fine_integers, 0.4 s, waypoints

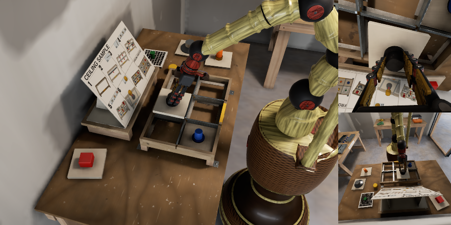R 567 55 986, 36 6 -93, -28 96 -4, 44. Base. Camera 281 985 1978, 21 -63 -75, -96 -29 -2
56700,5533,98552,-4017,27401,137,4356,0,0,0

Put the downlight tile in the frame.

57019,2395,97734,-3916,27298,-87,3413,-7,21,2
